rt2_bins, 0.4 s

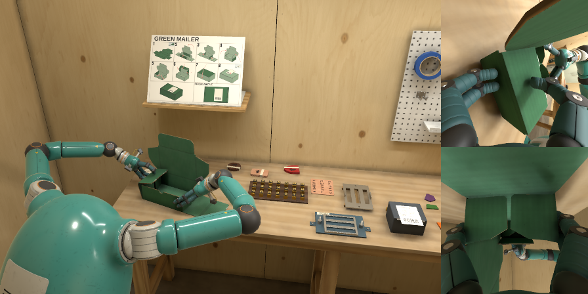R 551 -67 868, 3 79 -61, -100 2 -2, 126, tips 0 -85 139, 12 68 146, -12 71 146. L 578 129 891, 26 -82 -51, -32 -57 76, 47, tips 0 32 129, 12 -33 130, -12 -31 131. Base. Camera -609 -904 1863, 76 44 -47, 49 -87 -2

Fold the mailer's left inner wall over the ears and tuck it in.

0 128 128 128 128 128 128 7 128 128 128 128 128 128 128 128 128 128 128 128 128 128 128 191 128 127 128 128 129 127 128 130 127 128 128 128
